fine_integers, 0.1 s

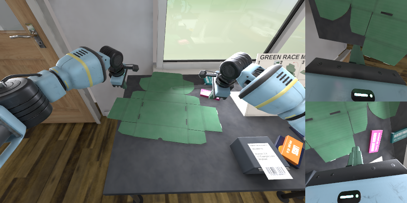R 636 -287 96, 29 -5 -96, 94 -15 30, 0. L 730 154 82, 30 -5 -95, -94 13 -30, 0. Base. Head 0 46. Camera 203 0 508, 70 0 -72, 0 -100 0
63616,-28727,9596,22048,18808,2818,0,72967,15430,8218,-19214,22079,-3478,0,0,0,0,8,8021

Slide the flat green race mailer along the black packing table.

67152,-29334,5992,21943,18819,2846,41,74328,15278,5251,-19194,22052,-3494,39,15,-16,0,25,8009
